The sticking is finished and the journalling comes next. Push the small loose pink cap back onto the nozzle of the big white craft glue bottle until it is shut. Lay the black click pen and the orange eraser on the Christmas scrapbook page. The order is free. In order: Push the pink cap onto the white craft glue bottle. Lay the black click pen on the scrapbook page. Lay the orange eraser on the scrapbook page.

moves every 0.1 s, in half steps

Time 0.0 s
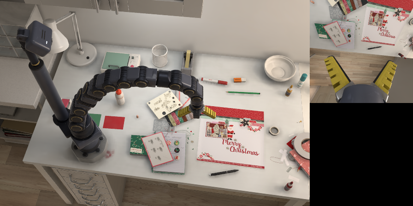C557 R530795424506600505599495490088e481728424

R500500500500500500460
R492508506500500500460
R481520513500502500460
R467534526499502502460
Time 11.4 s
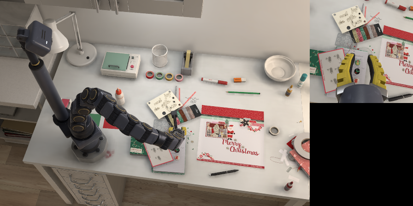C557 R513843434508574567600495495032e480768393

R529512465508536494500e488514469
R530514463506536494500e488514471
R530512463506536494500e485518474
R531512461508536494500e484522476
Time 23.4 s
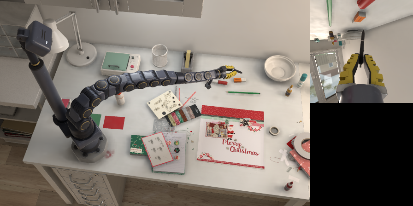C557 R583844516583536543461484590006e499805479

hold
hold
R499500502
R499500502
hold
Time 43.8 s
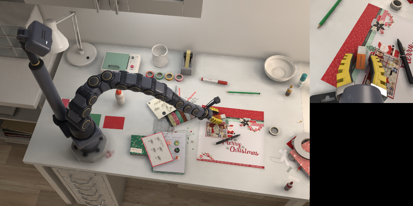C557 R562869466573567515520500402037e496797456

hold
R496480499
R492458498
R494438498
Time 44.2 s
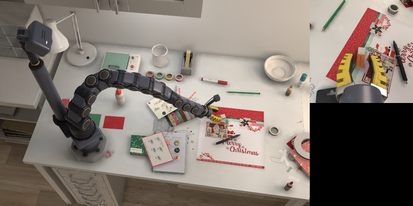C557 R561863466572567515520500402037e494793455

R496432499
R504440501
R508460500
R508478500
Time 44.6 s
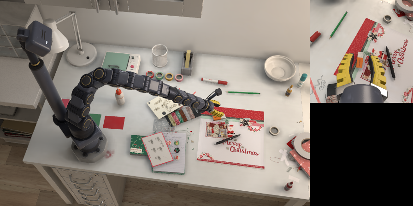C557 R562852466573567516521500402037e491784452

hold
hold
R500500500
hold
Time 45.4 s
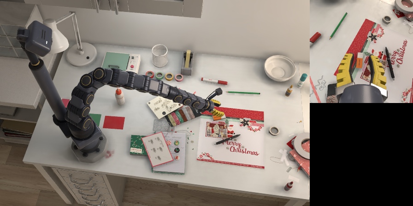C557 R562851466572567515521500402037e491784452

done
